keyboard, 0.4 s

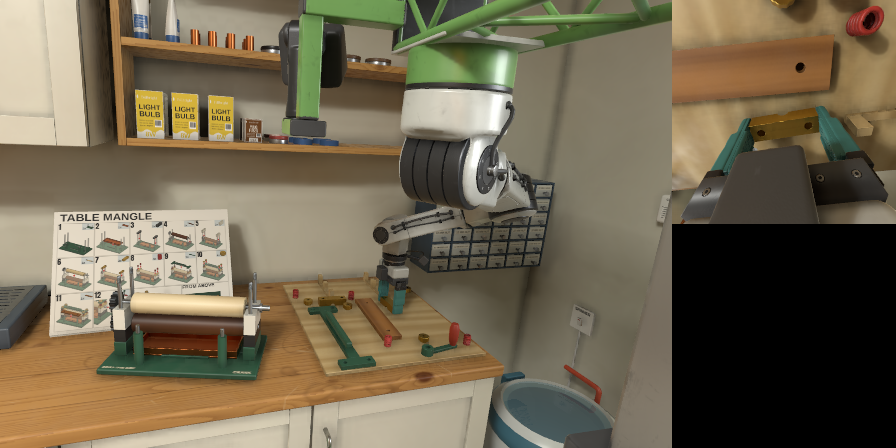R 187 498 1135, 0 100 0, -35 0 94, 80. Base. Camera 1423, 1 23 97, 100 -6 0

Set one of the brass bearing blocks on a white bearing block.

> a1 r9 x10
